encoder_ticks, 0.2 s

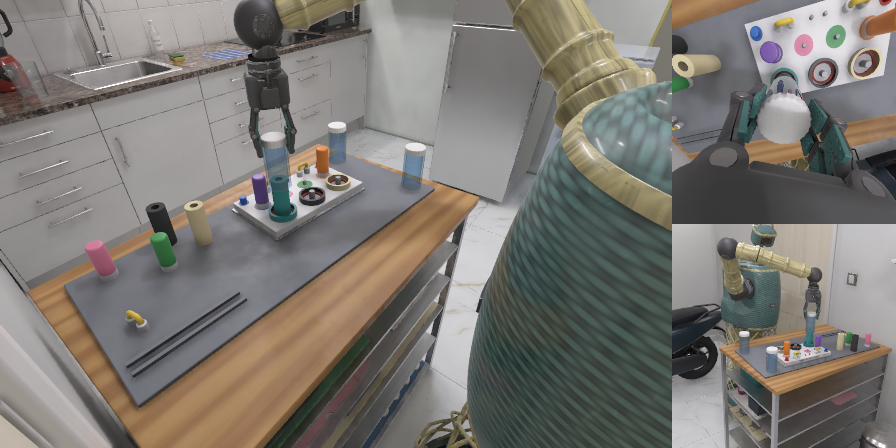R joints 134 33 52 106 -57 -73 -86, 700 -116 222, 0 0 -100, -63 -78 0, 54. Torso joints 590. Base. Camera 168 403 546, 47 -65 -60, -82 -57 -2
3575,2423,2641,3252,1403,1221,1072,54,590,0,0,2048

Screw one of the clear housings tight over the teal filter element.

3551,2424,2630,3268,1375,1252,1088,44,590,0,0,2048
